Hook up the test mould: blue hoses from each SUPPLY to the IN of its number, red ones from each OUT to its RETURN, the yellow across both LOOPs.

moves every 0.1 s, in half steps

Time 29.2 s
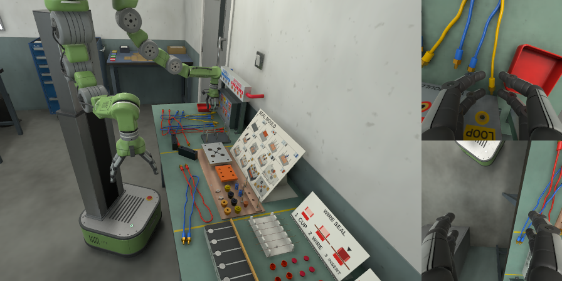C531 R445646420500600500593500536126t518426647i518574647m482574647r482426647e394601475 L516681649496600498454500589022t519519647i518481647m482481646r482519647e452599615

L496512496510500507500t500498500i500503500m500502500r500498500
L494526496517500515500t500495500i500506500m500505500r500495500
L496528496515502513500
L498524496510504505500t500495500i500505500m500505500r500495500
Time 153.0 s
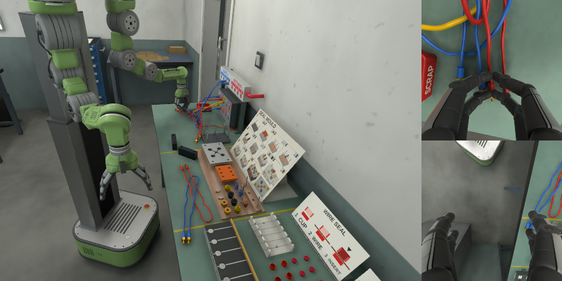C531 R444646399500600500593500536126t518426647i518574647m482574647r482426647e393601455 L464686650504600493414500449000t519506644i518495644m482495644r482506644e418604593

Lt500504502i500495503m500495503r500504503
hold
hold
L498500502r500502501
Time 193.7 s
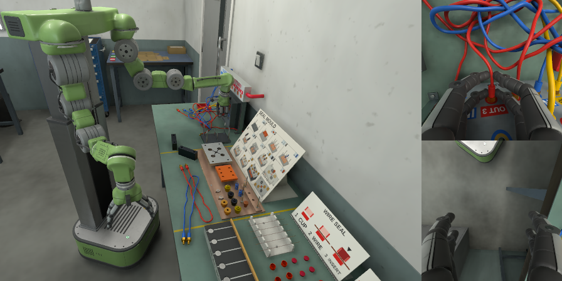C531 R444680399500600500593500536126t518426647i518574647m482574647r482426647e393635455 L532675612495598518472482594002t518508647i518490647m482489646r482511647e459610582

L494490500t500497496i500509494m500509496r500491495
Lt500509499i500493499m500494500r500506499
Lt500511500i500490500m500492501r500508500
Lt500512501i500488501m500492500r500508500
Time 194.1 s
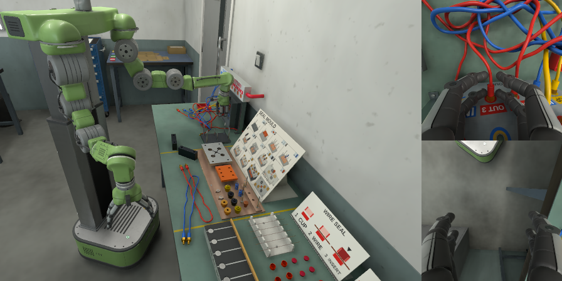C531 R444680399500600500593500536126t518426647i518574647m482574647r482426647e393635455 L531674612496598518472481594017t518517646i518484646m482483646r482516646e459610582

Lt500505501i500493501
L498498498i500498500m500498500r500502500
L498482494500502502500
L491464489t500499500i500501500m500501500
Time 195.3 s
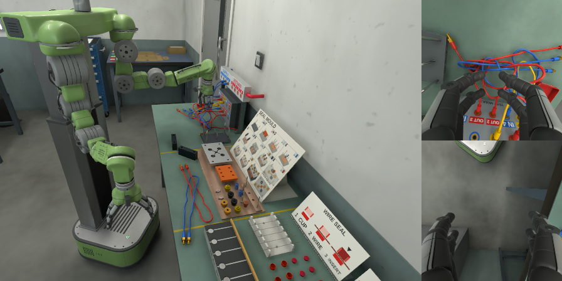C531 R444680399500600500593500536126t518426647i518574647m482574647r482426647e393635454 L504659605495600506450493586023t518519647i518481647m482480646r482520646e435610579

Re500496500 L442494524488452499500e465512510
L442496528490452499500
L450500533492452499500
L458502537494454500500
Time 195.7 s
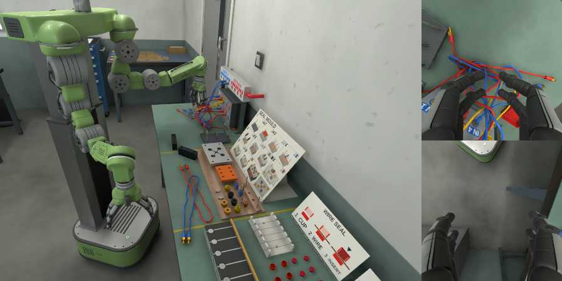C531 R444680399500600500593500536126t518426647i518574647m482574647r482426647e393635455 L493658611497600497422500563023t518519647i518481647m482480646r482520646e427613581

L461504544496454502500
L465506548496452502500
L465508552496452502500
L465508554496452502500
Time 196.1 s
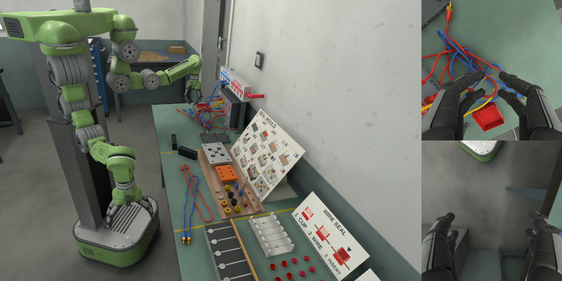C531 R444680399500600500593500536126t518426647i518574647m482574647r482426647e393635455 L484660623498600492404501527023t518519647i518481647m482480646r482520646e424613584

L467508552496452502500
L467508552496452502500
L467514550496454502500
L471524548496458500500
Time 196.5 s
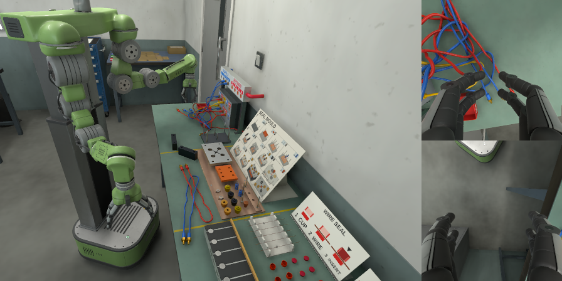C531 R444680399500600500593500536126t518426647i518574647m482574647r482426647e393635455 L477663634501599487400500491023t518519647i518481647m482480646r482520646e422613588

L470540554494458498500
L470554560494454498500
L470562558492454497500
L472560554492458495500
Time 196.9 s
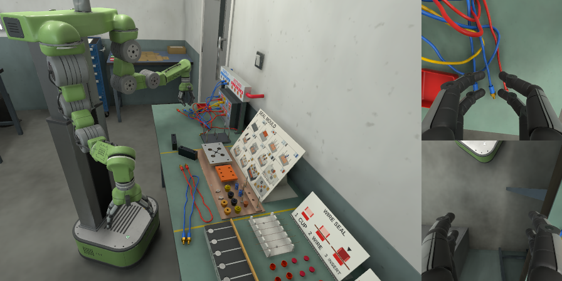C531 R444680399500600500593500536126t518426647i518574647m482574647r482426647e393635455 L471675646508598482409500458023t518519647i518481647m482480646r482520646e421617594

L479544541496468496500
L484528525498480498500
L491514511500490500500
hold
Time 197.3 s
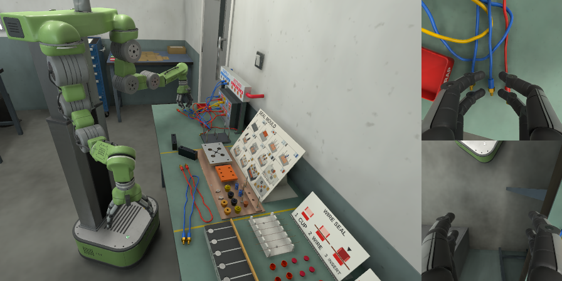C531 R444680399500600500593500536126t518426647i518574647m482574647r482426647e393635455 L469681651511598482416499446023t518519647i518481647m482480646r482520646e420619598

hold
hold
L502508498504494502500t500498500i500502500m500502500r500498500
L502518496508490505500t500496499i500505499m500504499r500496499
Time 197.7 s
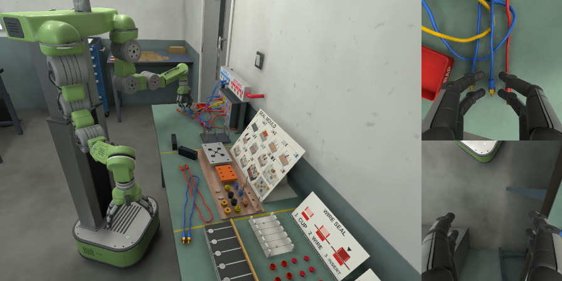C531 R444680399500600500593500536126t518426647i518574647m482574647r482426647e393635455 L469682651510598484418499443021t518518647i518481647m482481646r482519646e420620597

L502522494508492505500t500498500i500502500m500502500r500498500
L502524494506496502500
L502522496t500501500
L500516498
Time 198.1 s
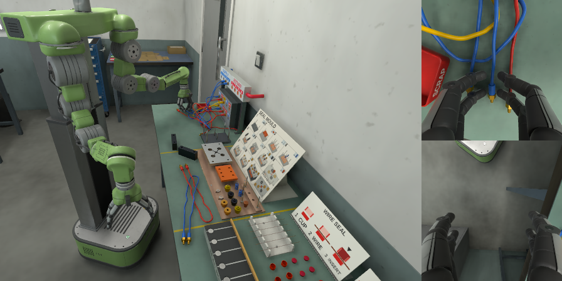C531 R444680399500600500593500536126t518426647i518574647m482574647r482426647e393635455 L470687650509599488419500441018t518517647i518483647m482483646r482518646e420623595

L498508498
hold
hold
Lt500498500i500503500m500502500r500498500
Lt500496500i500505500m500505500r500495500
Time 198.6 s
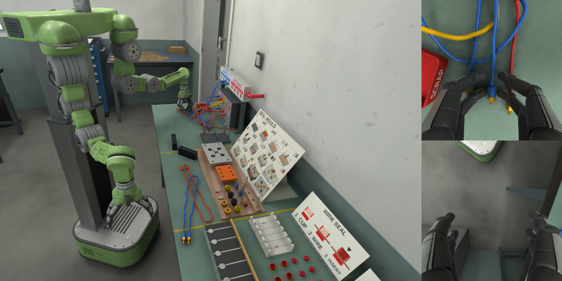C531 R444680399500600500593500536126t518426647i518574647m482574647r482426647e393635455 L470688650509599488419500441017t518517646i518484647m482483646r482517646e420623595

L498500500t500496500
Lt500496500i500505500m500505500r500495500
Lt500496500i500505500m500505500r500495500
Lt500496500i500505500m500499500r500501500
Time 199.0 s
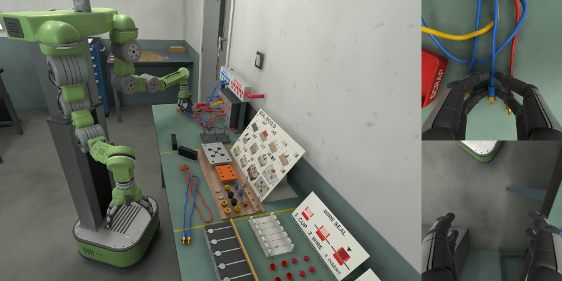C531 R444680399500600500593500536126t518426647i518574647m482574647r482426647e393635455 L470688650509599488419500441006t518511646i518490647m482487647r482514647e420623595

Lt500496500i500505500m500499500r500501500
Lt500495500i500506499
Lt500495500i500506500
Lt500494499i500507499
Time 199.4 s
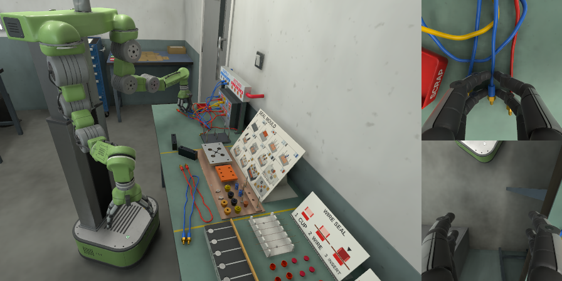C531 R444680399500600500593500536126t518426647i518574647m482574647r482426647e393635455 L470688650509599488419500441003t518510648i518491648m482486647r482515647e420623595

Lt500493497i500510496m500508497r500492497
Lt500482491i500525486m500524489r500476489
Lt500472484i500537475m500536479r500464479
Lt500469481i500541470m500538475r500461475
